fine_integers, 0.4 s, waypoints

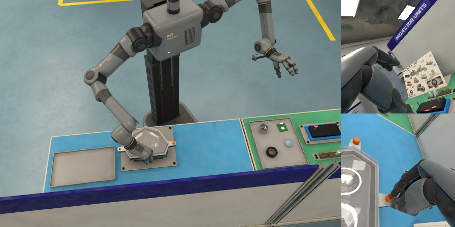R 507 -432 979, -1 0 -100, 80 60 0, 1, tips 17 38 124, 24 57 125, 6 55 125, -13 40 67. L 507 450 1107, 78 7 -62, -62 -6 -78, 96, tips 17 11 123, 29 -103 125, 6 -105 125, -13 -40 66. Base. Camera 1148 -624 2322, -50 27 -82, 50 87 -2
50728,-43194,97949,-14079,-28006,4,95,1700,3845,12382,2435,5663,12463,560,5518,12494,-1312,4035,6657,50703,44967,110721,-17482,15916,-7755,9600,1686,1052,12261,2874,-10298,12454,560,-10466,12471,-1311,-4017,6627,0,0,0

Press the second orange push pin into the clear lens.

50758,-43188,97326,-14078,-28003,2,0,1795,5474,11899,2312,4721,12188,560,4476,12108,-1312,4035,6457,50727,44975,110706,-17484,15917,-7755,9600,1673,1063,12293,2926,-10392,12459,560,-10483,12469,-1339,-4091,6560,2,-3,-3
